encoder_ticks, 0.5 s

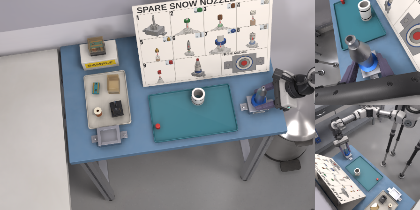R joints 83 83 -82 77 -56 87 -78, 717 -279 915, 20 66 -73, 96 -29 0, 45. Torso joints 600. Camera 218 137 2465, 35 -6 -94, -28 -96 -4
2990,2993,1118,2929,1408,3043,1164,45,600

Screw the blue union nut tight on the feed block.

3151,3023,1059,3207,1258,2703,1631,39,600
